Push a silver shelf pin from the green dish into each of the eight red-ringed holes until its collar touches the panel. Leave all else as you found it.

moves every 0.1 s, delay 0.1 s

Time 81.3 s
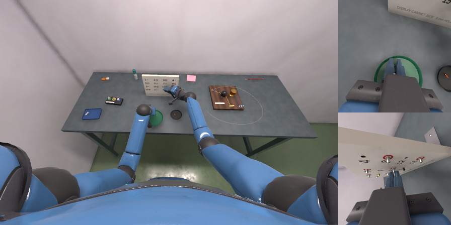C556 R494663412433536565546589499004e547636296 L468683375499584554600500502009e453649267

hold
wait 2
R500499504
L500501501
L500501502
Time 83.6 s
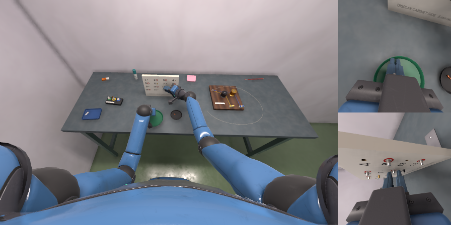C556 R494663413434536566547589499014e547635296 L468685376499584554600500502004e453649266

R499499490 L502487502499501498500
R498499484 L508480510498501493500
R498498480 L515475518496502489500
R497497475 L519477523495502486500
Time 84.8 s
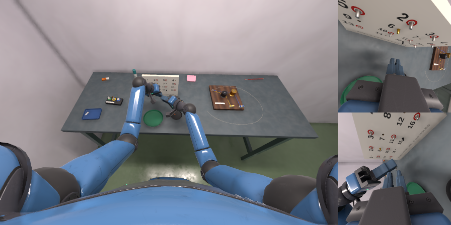C556 R491660387434536566547588499014e550647272 L487663399543581539589454498004e454636298

R499500498
L500499500
hold
hold
hold
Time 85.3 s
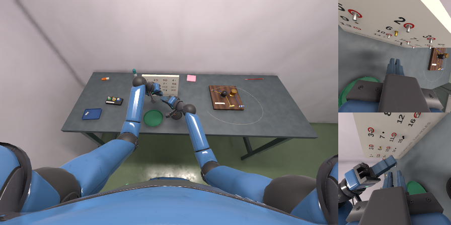C556 R490660386434536566547588499014e550647271 L488663400544581539588453498004e454635299

hold
R500499500 L500499499
L500499498
hold
hold
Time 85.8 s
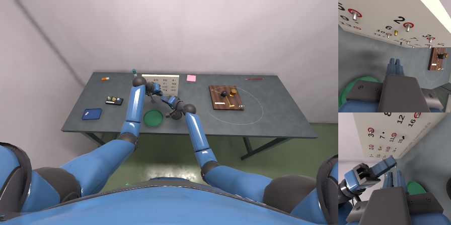C556 R490660386434536566547588499014e550647271 L488663399544581539588453498004e454635299

hold
R497503503
R493506507500499500500
R491507510
R491508511499499500500
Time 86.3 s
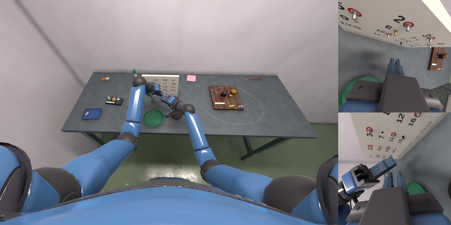C556 R489661388433536565547588499014e549647273 L488663399544581539588453498004e454635299

R493506508
R497503504 L500499500
hold
R500499500
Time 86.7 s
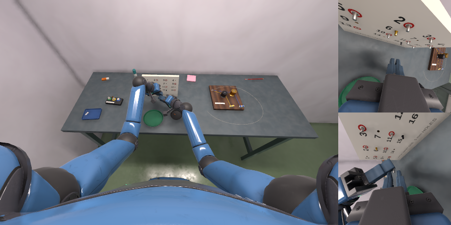C556 R486664391433536564547588499014e548645277 L488663399544581539588453498004e454635299

R500500500500500500486
hold
hold
hold
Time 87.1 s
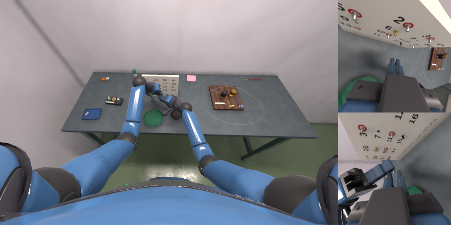C556 R486664392433536564547588499014e547645277 L488663399544581539588453498004e454635299

hold
hold
hold
hold
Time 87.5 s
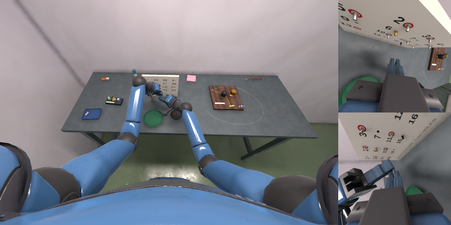C556 R486664392433537564547588499004e547645277 L488662399544581539588453498004e454635299

L500500499500500500510
hold
hold
hold
L500500500
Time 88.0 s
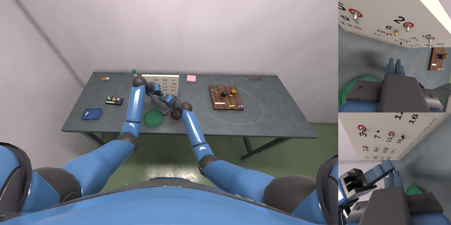C556 R486664392433536564547588499004e547645277 L488663399544581540588453498014e454635299

hold
R500500497 L499498503
R500500493 L498495508
R493502496500500498500 L488493508
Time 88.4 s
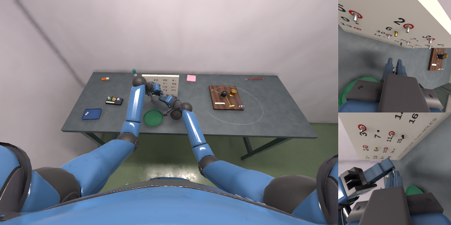C556 R486664391433536564547588499004e547645277 L488662400544581539588453498014e454635299

R482506505500500496500 L472493502
R470510513500501494500 L460493495
R459513519500501493500 L454492490
R458511523500501493500 L453491487500500500540
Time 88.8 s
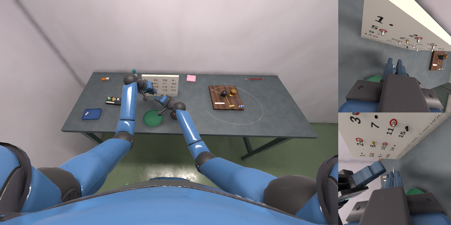C556 R476667394436541565553585499004e543644280 L474659400544581539588453498014e449634300

R465509525500501493500 L454490485500500500540
R477506524500501495500 L455490485499500500540
R490502521500500496500 L455490485499500500540
R498500516500500497500 L460490486500500500540
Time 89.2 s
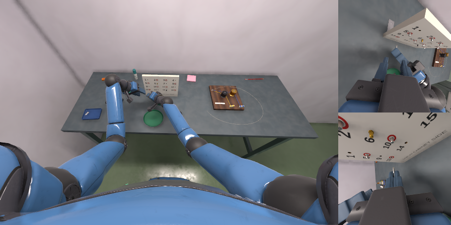C556 R463671405440546566560580499004e533633294 L454655393544581539588453498043e442636297

R500500509 L467492488500500500540
R500500504 L476495492500500501529
L486497496
L494498498
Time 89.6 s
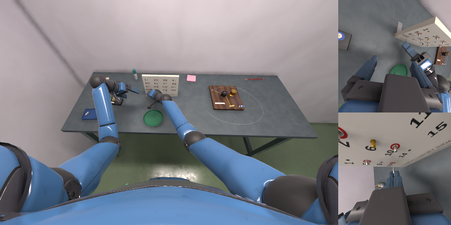C556 R462671409441547566561579498004e531629299 L440652389544581540588453498094e435637295

R501500500
hold
hold
hold
R500500502
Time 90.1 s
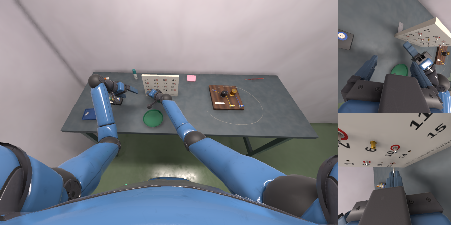C556 R462671409441547566561579498004e531629299 L439652388544581540588453498094e434637295

R500500504
R501500504
R501499505
R500499505
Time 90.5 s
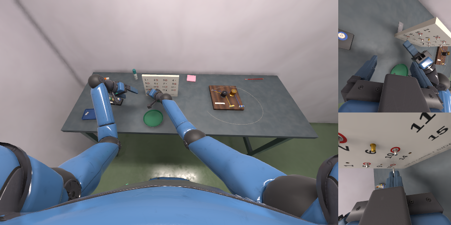C556 R462671410441547566561579498004e530627301 L439652388544581539588453498094e435637295

R500499505
R500500505
R500499505
R501499506
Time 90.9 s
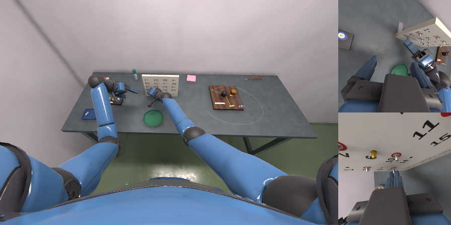C556 R462671412441547566561579498004e530625303 L439652389544581540588453498094e435637295

R501499507
R501499507
R500499506501501500500
hold
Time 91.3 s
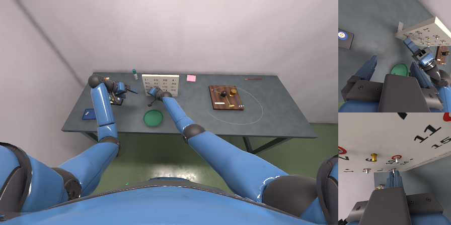C556 R462671414441548565561579498004e529623306 L439651389544581540588453498094e434637296

hold
R500500505504505500500
R499500504506507500500
R500500502501502500500
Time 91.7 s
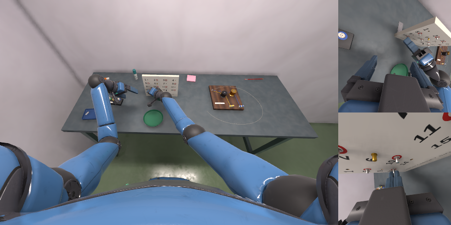C556 R462671414443546568562579498004e529624304 L439651389544581540588453498094e435637296

R500499502496495500500 L500500500
R501499502494492500500
R501499502494492500500
R500500504499499500500
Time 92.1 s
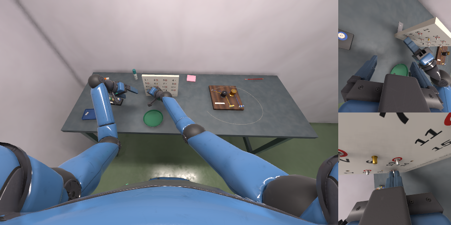C556 R462671414440548564562579499004e529622306 L439651389544581540588453498094e434637295

R500500506504506500500
R500500506504505500500
hold
hold
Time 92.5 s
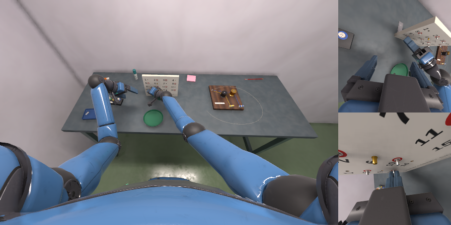C556 R463671415441548565562579499004e529622307 L439651389544581540588453498094e435637296

L500501502
hold
R500499505501501500510
R500499504
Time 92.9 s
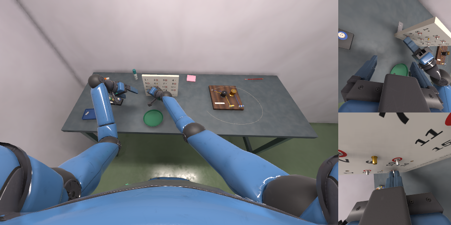C556 R462671415441547565562579499004e529622307 L439651389544581540588453498094e434637296

R500499502
hold
R500501499
R500501493
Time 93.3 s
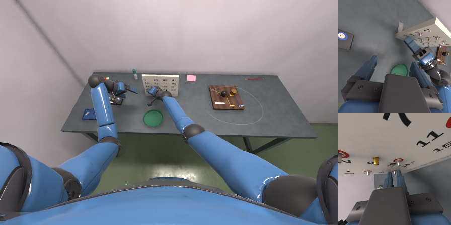C556 R462671414441547566562579499014e529623305 L439652389544581540588453498094e434636295

R500500484
R504495472
R508489463500500500540
R514483459500500500540
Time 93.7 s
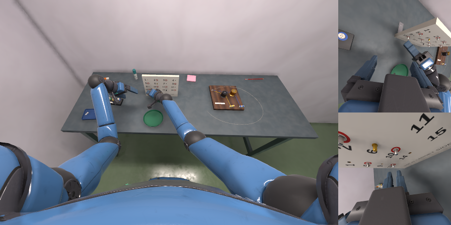C556 R463670407441547566562579499014e532631297 L439652388544581539588453498094e435637295

R519477458500500501540
R519478463500500501540
R517481471500500500540
R511487480500500500540
